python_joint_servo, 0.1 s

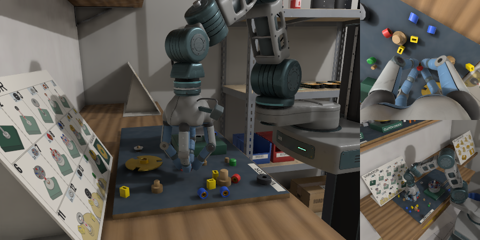R joints -5 -22 16 113 0 51 50, 543 171 913, 0 0 -100, 91 -41 0, 16, tips 0 -17 157, 17 0 157, 0 18 158, -18 0 157. Torso joints 572. Base. Camera 693 725 1154, -23 -94 -24, -97 24 -2
arm.servo_j([-0.085, -0.375, 0.280, 1.965, 0.004, 0.893, 0.880])
arm.gripper.move(0.016)
arm.move_thumb(0.000, -0.017, 0.157)
arm.move_index(0.017, 0.000, 0.157)
arm.move_middle(0.000, 0.018, 0.158)
arm.move_ring(-0.018, 0.000, 0.157)
torso.move(0.572)
base.move(0.000, 0.000, 0.000)

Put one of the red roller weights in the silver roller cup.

arm.servo_j([-0.039, -0.388, 0.156, 1.960, 0.005, 1.020, 0.832])
arm.gripper.move(0.001)
arm.move_thumb(0.000, -0.013, 0.155)
arm.move_index(0.011, 0.000, 0.154)
arm.move_middle(0.000, 0.010, 0.154)
arm.move_ring(-0.013, 0.000, 0.155)
